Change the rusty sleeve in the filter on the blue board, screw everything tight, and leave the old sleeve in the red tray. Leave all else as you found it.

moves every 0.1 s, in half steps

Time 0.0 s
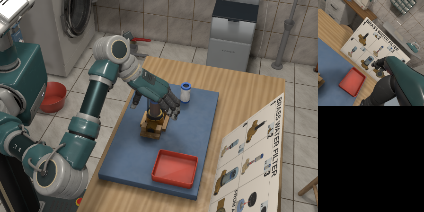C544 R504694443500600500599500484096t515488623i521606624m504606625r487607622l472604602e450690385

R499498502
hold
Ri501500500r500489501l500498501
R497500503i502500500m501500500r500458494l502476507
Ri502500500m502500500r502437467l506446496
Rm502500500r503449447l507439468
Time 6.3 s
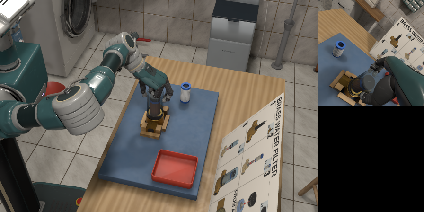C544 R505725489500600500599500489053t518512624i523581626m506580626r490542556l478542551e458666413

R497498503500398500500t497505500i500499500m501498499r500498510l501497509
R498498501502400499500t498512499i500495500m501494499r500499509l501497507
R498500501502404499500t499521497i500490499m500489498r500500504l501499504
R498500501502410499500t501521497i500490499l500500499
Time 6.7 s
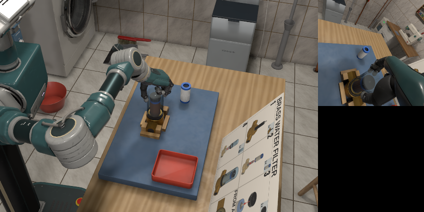C544 R505725489500600499582501557050t516515624i523581626m506581626r490540564l479539558e456677398

R499498502502440499500t500507499i500497499m500496499r500500498
R499498502500474500500t500498500i500502500m500501500
Rt500497500i499502500m500502500r500499500
R499498502500504500500t500497500i499503500m500502500
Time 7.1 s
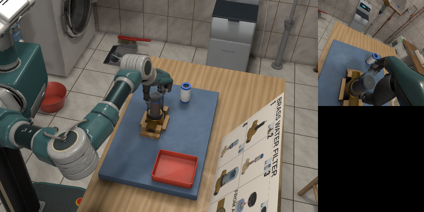C544 R505725489500600500563500577054t517513625i523582625m506582626r490540562l479539556e456682396

R498498501500536500500t500497500i500503500m500503500e493472506
R498500501500570500500t500494500i500506500m500505500
R495500506500592500500t499494500m501505500r500500502l500500502
R497500505498602501500i500503500
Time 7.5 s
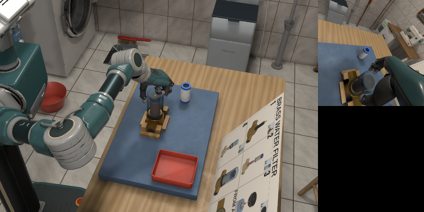C544 R504725489500600500589500545064t516508625i523588625m506587626r490540563l479539557e455674400

R499500504498610501500t499498500r500500502
R501500502498612501500t499499500i501500500r500500502l501500502e518446595
R499500502498612501500
R498500501498612501500r500501501
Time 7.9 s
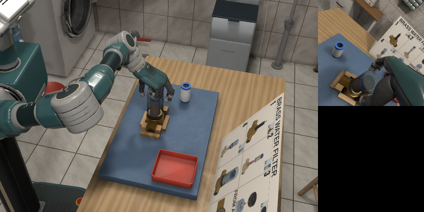C544 R505725489499600501595501468068t515506625i524588625m507588626r490540566l479539559e459663418

R499502502498612501500
R499502502498612501500e515496600
R497500503498612501500e520518588
R496500501498612501500e528542573
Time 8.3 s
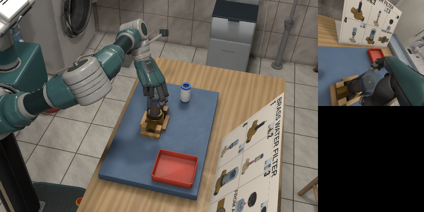C544 R505725489501600501543500410068t515505625i524588625m507588626r490540566l479539560e463663437

R496502501499612502500t500505500i500495500m500494500e517528570
R498502501499610502500t500510500i500490500m500490500e495496575
R497496503500586500500i499496500m500495499r500500499l500500499e488484560
R497496503500544500500t499500500i500499500r499500500l499500500
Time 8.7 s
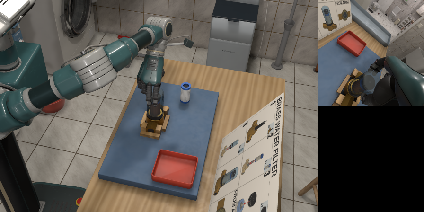C544 R505725489500600500470500405054t515513625i524581626m507581626r490540566l479539560e463664451

Rt500502500i500497500m500496499
Rt501518497i499489499m499488498r500500499l500501499
Rt503533492i499482497m499482496r500500497l501501497
R498500501t503537490i498481497m499481495
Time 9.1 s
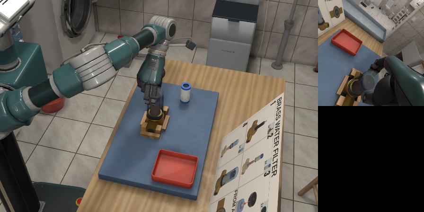C544 R505725489500600500465500406050t515514624i524579625m506579625r490540564l478540558e463664452

Rt502531493i499484498m500485496r500500497l501501497
R498502499t502527495i498485498r500500497
Rt501520496i499488498m500488497l500500498
Rt500515498i499491499m500491499r500500497l500500498
Rt500511498i499493499m500494499l500500498
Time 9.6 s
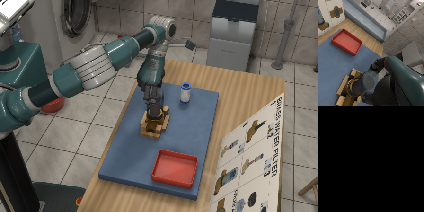C544 R505725489500600500465500406050t515513624i524579625m506578625r490540560l479540554e463664452

Rt500508499i499495499m501495499r500501497l500501498
R498502501500494500500t500507500i499497500m501496500l500501498
R498502501500456500500t500509500i499496500r500501499e507510475
R498502501500414500500t500515499i499494500m500494499r500501499e515522445
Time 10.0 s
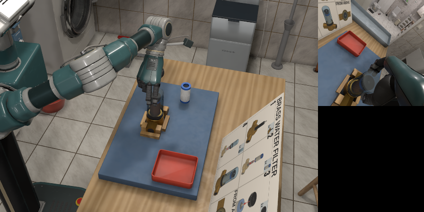C544 R505725489499600500485500401051t515513625i524579626m506578626r490541557l478541552e464665450

R498502501500392500500t500517498i499492499m500492498e512520428
R499502502501388498500t500516498r500501499l500500499e495494428
R497502503501388498500t500515498r500501499
R497502503500386500500i500493499
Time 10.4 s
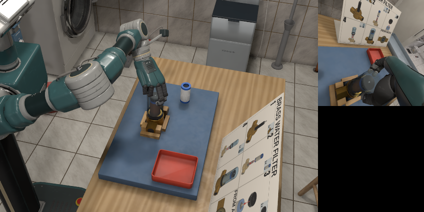C544 R505725489500600500559500420050t515514625i524579625m506578625r490542556l478541551e463664435

R497502503500386500500
R497500503500388500500
R497500503500388500500t499513498e480522397
R497500503500386500500
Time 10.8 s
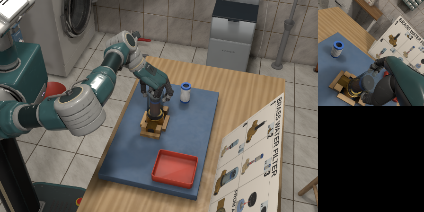C544 R505725489499600499599501487050t515514624i524579625m506578625r490543556l478541551e460666415

R495500504502386499500m500493499
R495500504502388499500
R494500502502394499500t500512499
R496500501502402499500i499493500
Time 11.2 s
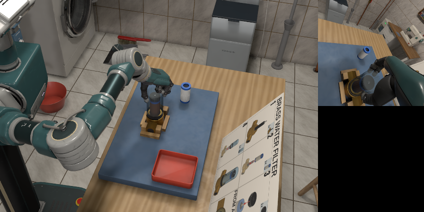C544 R505725489500600499580501560050t514514624i524579625m506579625r490543556l478541551e456677399

R498500501502428499500t500505500i499497500m500496500
R499500502502464499500t501500500i501500500m501500500
Rt500499500i500501500m500501500
Rt500498500i500501500m500502500
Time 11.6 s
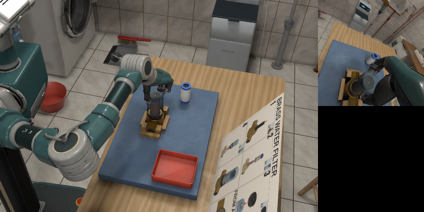C544 R505725489500600500564500577053t515512624i524581626m506580626r490543556l478541551e457683396

R495498504500524500500t500498500i500502500m500502500e495478504
R497498503500562500500t500497500i500503500m500503500
R497498503498590501500t500493500i500508500m500508500r500498503l501498502
R497500503498602501500t500494500i499506500m500506500r500498506l501498505
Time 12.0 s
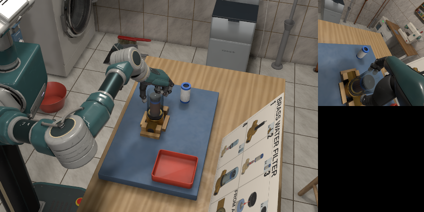C544 R504725489499600500592501540064t515507625i524587626m506587626r490541558l478540552e456675399

R499500504500608500500t500496500r500498506l500499504
R501500504500614500500r500500503l500500503
R501500502498616501500r500500502l500500502e521456606
R499500502498616501500i500499500r500500502
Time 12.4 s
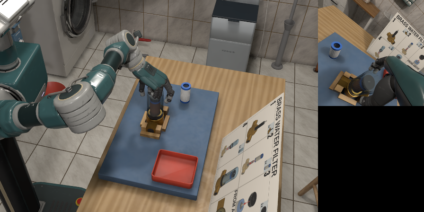C544 R505725489499600501592501461069t514505624i523589626m506588626r490540563l478539556e459665417

R497498503498616501500l500500502
R497500503498618501500r500500502e513488607
R499500502498618501500t501503500i500498500m500497500r500500502l501500502e520514594
R497500503498616501500t501508500i500492500m500491500
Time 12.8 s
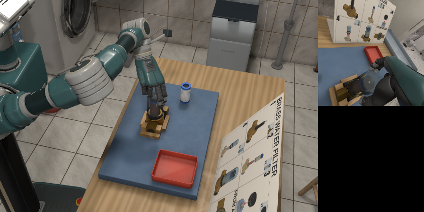C544 R505725489501600501533500405065t515506624i524587626m506587626r490540565l479539559e463663437

R496502501499606502500t500501500i500500499m500499500e514524569
R498500501499566502500t500512500i500495500m500494499r500500499l500500499
R499496502500524500500t500502500m500497500r500500501l500500501
Rt500503500i500495500m500495500
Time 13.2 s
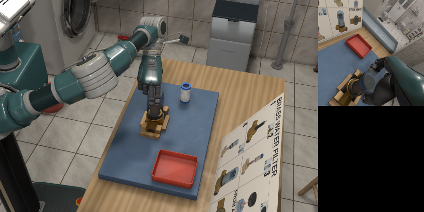C544 R505725489500600500493500400053t515513625i524581626m506581625r490540566l479539559e465666446

Rt500503500i500498500m500498500r500500501l500500501
R498500501500488500500t501520497i499492499m500492498r500500498l500500498
R496500501500448500500t503535492i499485498m500485496r500500497e501500468
R498500501500408500500t503537489i499483497m500483495r500500497l501500497
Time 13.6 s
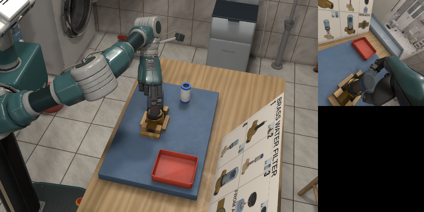C544 R505725489500600500517500402049t516516624i524580625m506580625r490540564l479539558e465666444

R498500499500388500500t502533491i499482497r500500497l501501497
R498500499500384500500t501527494i499485498m500486497r500500497
R498500501500384500500t501521496i499488499m500488498r500500497l500500498
R498500501502384499500t500516497i499491499m500491498r500500497l500500498
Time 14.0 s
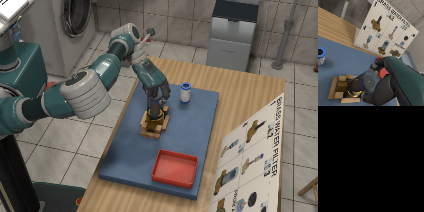C544 R505725489499600499585500447049t515515625i524580625m506579625r491540561l479540555e462664427

R499500502502384499500t500512498i499493499m500493499l500500498
R499500502500384500500t500509499i499495500m500495499r500501497l500501498
R497498503500386500500t500507499i500496500m500496499l500501498
R497498503502390499500t500510499i500495500m500495499e479552416
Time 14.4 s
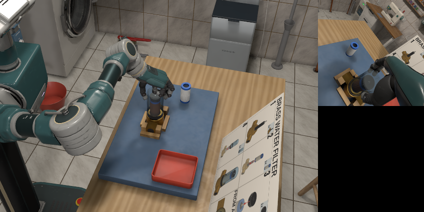C544 R505725489499600499597501526051t515514624i524581625m506580625r491541558l479541552e458672406

R496498501502396499500t500514498i500492499m500493498r499501499l500501499
R497498503502402499500t500516498i499491499m500491498
R499498502502428499500t500507500i500496500m500496500
R499498502502464501500t500499500i500501500m500501500r501499500l500499500
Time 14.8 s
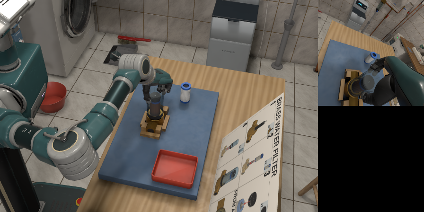C544 R505725489500600500565500576051t515514625i524581626m506580625r490542557l478542551e456682396

Ri500501500m500501500
R497498503t500498500i500502500m500502500
R499498502498526501500t501498500i500502500m500502500
R499498502498562501500t501496500i500504500m500503500
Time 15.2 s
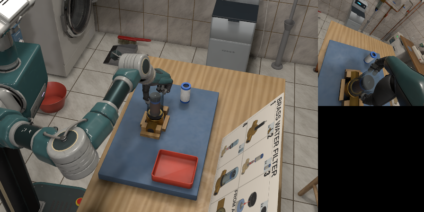C544 R505724489499600500573501569056t515512624i524583626m506583625r491540557l478541552e456682396

R497500505498588501500t500493500i500506500m500506500r499500503l500500503
R497500503500602500500i500504500r499499504l500499503
R499500502500610500500r499500507l501499506
R499500502498614499500r500500505e517442593
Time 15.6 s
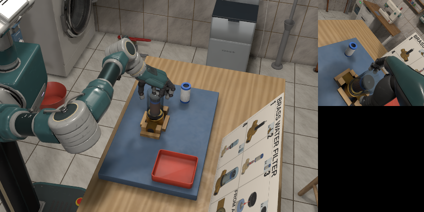C544 R505724489499600501600501502067t515506625i524588626m506588625r490540563l479540556e457670406

R499500504498616501500l501499504
R499500504498616501500r500500502l500500502
R499502502498616501500
R498502501496618501500l500500501e515488606
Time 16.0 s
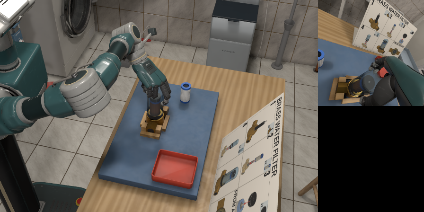C544 R505725489500600501569501427068t515505624i524588626m506588625r490540565l479539559e462664427

R498500501498618501500t500503500i500497500m500497500r500500501e520514594
R497498503498616501500t500509500i500492500m500491500
R496502501499606502500t500504500i500499500m500498500e512520569
R498500501499566502500t501517499i499492500m500492499r500501498l500500498
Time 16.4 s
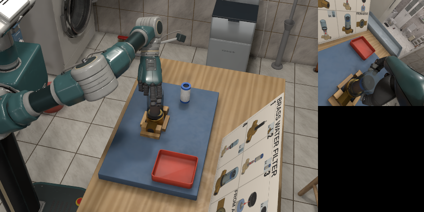C544 R505724489500600500497500400057t515511625i524584626m506583625r490540566l479539560e465666444

R496498501500524500500t500502500i500496500m500496500r500501500l501500500
Rt500498500m500495500r500500501l501500500
Rt500510499i500496499m500496499r500499500
R498500501500488500500t501526495i499490498m500490497r500500497l500500498
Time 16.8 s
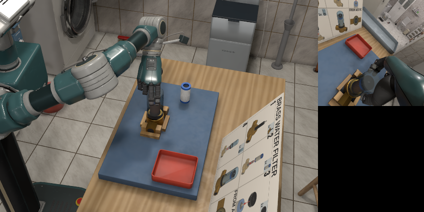C544 R505724489500600500494500400052t515513625i524580625m506579625r490540566l479539559e465666446

R499500502500448500500t503539490i498485498m500485496e502502470
R498498501500408500500t502534491i498486498m500486496r500500497l500500497
R498498499500388500500t501529493m500486497r500500497
R498498499500384500500t501524495i499487498m500488497l501501498
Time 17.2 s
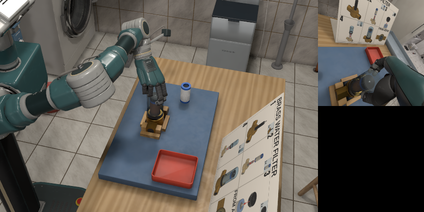C544 R505724489499600500556500417049t516516624i523580625m506580625r490540562l479539556e464665436

R498500501500384500500t500519496i499490499m500490498r500500497l501501498
R498500501502384499500t500515498i500492500m500492499r500500497l500501498
R498498501502384499500t499511499i500495500m500494499l500500498
R498498501502384499500t499509499m500495499r500501497l500500498
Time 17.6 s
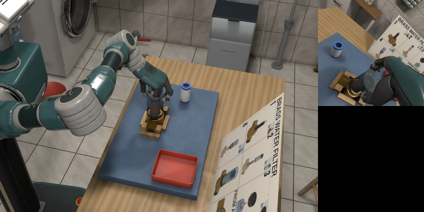C544 R505724489499600499599501485051t516514625i524580626m506580625r490540559l479540553e460667416

R499498502502386499500t499508499i499496499m500496499l500501498e477548402
R499498502502390499500t499511498i499495499m500495499
R499498502502396499500t500514498i499493499m500493499r499501499l500501499
R499498502502400499500t500517497i499491499m500491498
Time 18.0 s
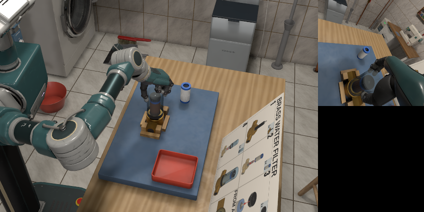C544 R505725489500600499581501559051t515515624i524581625m506581625r490541557l478541552e456677399

R499498502502426499500t500508499i500496500m500496499
R499498502502464499500t500499500i500501500m500501500r501499500
Rt500498500
R497496503t500498500i500502500m500502500
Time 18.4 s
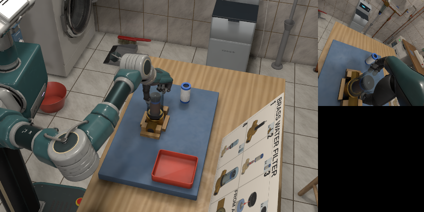C544 R505724489500600500563500577054t515513624i524582625m506582625r491541557l478541551e456683396

R499496502501526502500t500498500i500502500m500502500
R499498502501562502500t500497500i500504500m500503500
R497500503500590500500t500493500i500506500m500506500r499500503l501498502
R497502503498602501500i500504500m500505500r499499504l501497503e506434555
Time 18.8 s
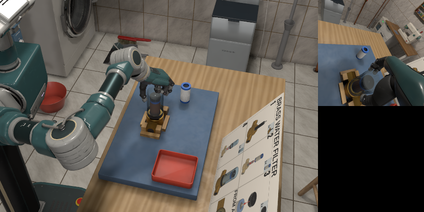C544 R504724489500600500592500540064t515508624i524587625m506587625r490540558l479540553e456677399

R499500504498608501500m500503500r499500507l500499505
R499500504498614501500r500500505l500500504
R499500502498616501500r500500504l500499503
R499502502498616501500r500500502l500500502
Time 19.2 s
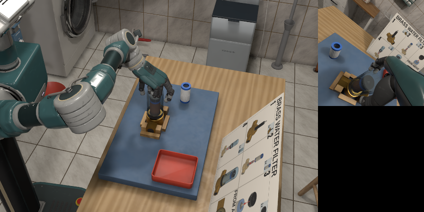C544 R505724489499600501592501461068t515505624i524588625m506588625r490540564l479539558e460665416

R499500502498616501500r500500502l500500502e518482609
R498502501496618501500e512484609
R497500503498618501500t500504500i500496500m500497500e520514594
R497500503498618501500t500506500i500495500m500491500
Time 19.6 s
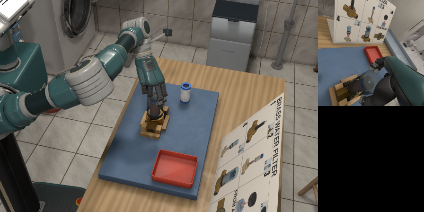C544 R505724489501600501533501405064t515507624i524586625m506587625r490540566l478539559e463663437

R498502501499606502500i500495500m500490500e512520569
R498500501498564501500t500505500i500495500m500495500
R496498501500524500500t499504500i500495500
Rt499504500i500496500
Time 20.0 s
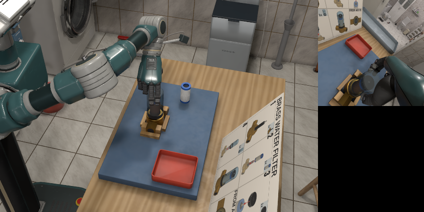C544 R505724489500600500493500400053t515512624i524580625m506581625r490540566l478539559e464666446

Rt500507500m500496499
R496500501500488500500t501521497i499490499m500489498r500500498l500500498
R496500501500448500500t503534492i498484497m500484495r500500497l501500497e502502470
R498498501500408500500t502531493m500485496
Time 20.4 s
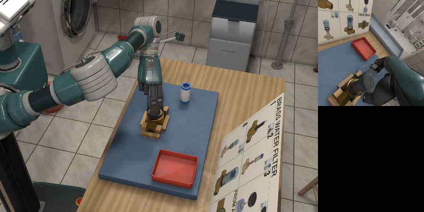C544 R505724489500600500517500401049t516515624i524579625m506579625r490540564l479539557e464666443

R498498501500388500500t501528493m500485496r500500497l501501497
R498498501499384498500t500524495i499487498m500487497r500500497
R498498501499384498500t500519497i499490499m500490498l500501498
R498498501500384500500t500515498i499492499m500492499r500500497l500500498
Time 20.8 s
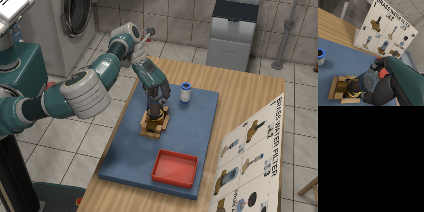C544 R505724489500600500584500446049t516515624i524579625m506579625r490540561l479540554e462664427

R497498503500384500500t499511499i499493500m500493499l500500498
R496498501502384499500t499508499i499494500m500494499r500501497l500501498
R496498501502386499500t499507499i499495500m501495499e477546401
R498498501502390499500t499509499i499494499l500501499
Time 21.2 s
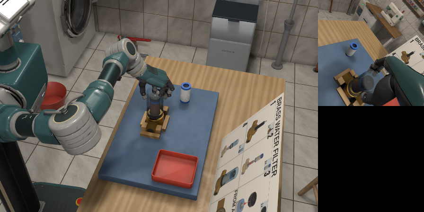C544 R505724489500600499597500526051t516514624i524580626m506579625r490541557l478541552e457671405

R499498502502396499500t499511499i499493499m500493499r500501499l500501499
R499498502502402499500t500512499i499492499
R499498502502426499500t500506500i500497500m500497500
R499498502502462501500t501500500i500501500m501500500r500499501l500499501
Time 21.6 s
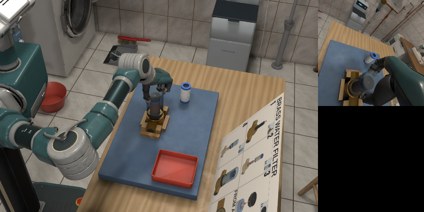C544 R505724489500600500565500576051t515514625i524580626m506580626r490542557l478542551e456682396

R499498502501490502500t500499500i500501500m501501500
Rt500498500i500502500m500502500
R497498503500526500500t500498500i500502500m500502500
R497498503500564500500t500496500i500503500m500503500
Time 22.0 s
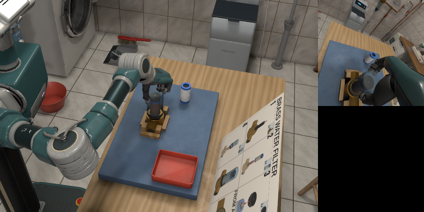C544 R505724489500600500573500569056t516511625i524583626m506582626r490540558l478541552e456682396

R497498503498590501500t500493500i500506500m500507500r500500502l500500502
R497500503498602501500l500500503
R499502504500608500500r500501504l500499503e512438576
R501502504500614500500r500500504
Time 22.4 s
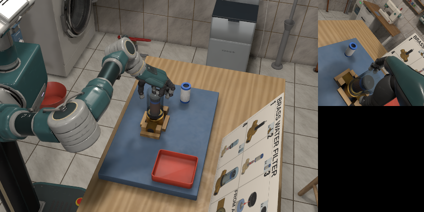C544 R505724489500600501600500502068t516505625i524588626m506589626r491541561l478540555e457670406

R501500502498616501500m500500499l501498503
R499500502498618501500l501499504
R499500502498618501500r499500502l501499503
R496500501496616501500t499501500e513486607
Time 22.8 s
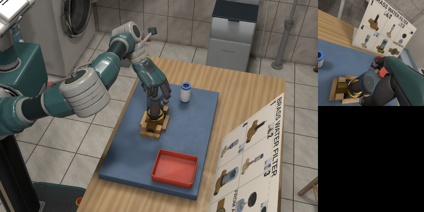C544 R505724489500600501568501427068t516505625i524588626m506588625r490540564l479539559e461663427

R496500501498616501500t499503500i500497500m500497500r500500502l500500501e519512592
R497500503498618501500t500508500i500492500m500491500
R498502501499606502500t500501500i499500500m500499500e513520571
R498500501499564502500t501512500i499495500m500495500r500500499l500501499
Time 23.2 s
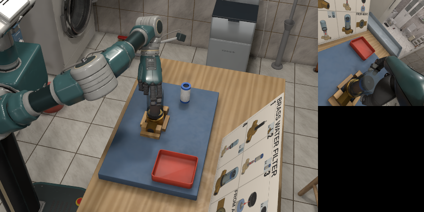C544 R505724489500600500498500400060t515509625i524585626m506584625r490540566l479539560e464666444

R496498501500524500500t500501500i500497500r500500501l501500500
Rt500503500m500495501
Ri500499500m500499500r500500501l500500501
R498500501500488500500t501517497i499493499m500493498r500500498l500500499
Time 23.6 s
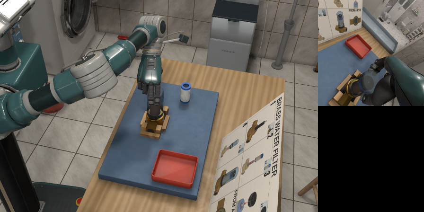C544 R505724489500600500494500400053t515512625i524581626m506580625r490540566l479539560e464666446

R498500501500448500500t502532493i499486498m500487496r500500497l500500497e502500470
R498500501500408500500t503538489i499481497m500483495
R498498501500388500500t502532492i499483497m500485496r500500497l501501497
R498498501500384500500t501529493r500500497l501501497
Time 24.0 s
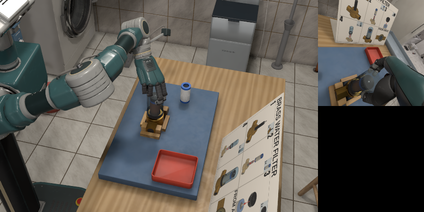C544 R505724489500600500556500417049t516516624i524580625m506579625r490540562l479539556e463664436

R500498500500384500500t501523495i499487498m500488498
R498498501502384499500t500518497i499490499m500491499r500500497l500500498
R499498502502384499500t500513498i499493499m500494499l500500498
R499498502500384500500t500510499i499495500m500495499r500501497l500500498
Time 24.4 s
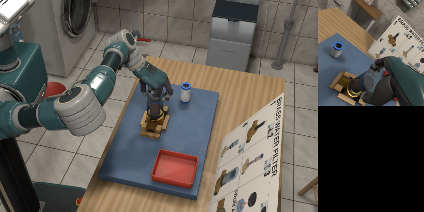C544 R505724489499600500599501486050t515515624i523580625m506579625r491540559l479540553e460666415

R497498503499386498500t500507500i500496500m500496500l500501498e478546404
R497498503502390499500i500495500
R496498501502396499500t501512499i500493500m500494499r499501499l500501499
R499498502502402499500t501514498i499492499m500492498
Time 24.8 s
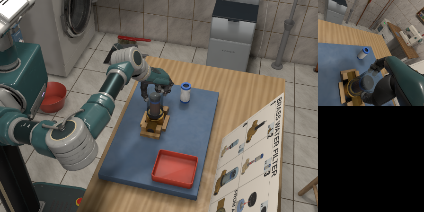C544 R505724489500600499581500559051t515515625i524580626m506580626r490542557l479541552e456677399

R499498502502428499500t500507499i500496499m500496499
R499498502501464502500t500499500i500501500m500501500r501499500
Rt500499500
R497496503500500500500t499498500i500502500m500502500
